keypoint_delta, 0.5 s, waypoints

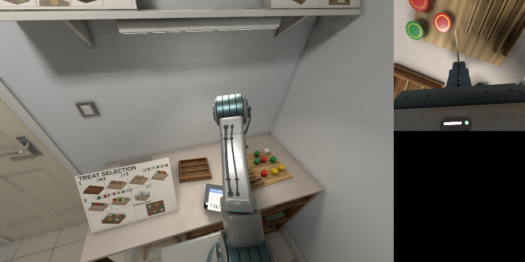R 211 768 560, 2 100 2, 66 1 -75, 1. Base. Head -14 40. Camera 855, 0 64 77, 100 0 0

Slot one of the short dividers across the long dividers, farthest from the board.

R351500519495500496500501519 B500500500
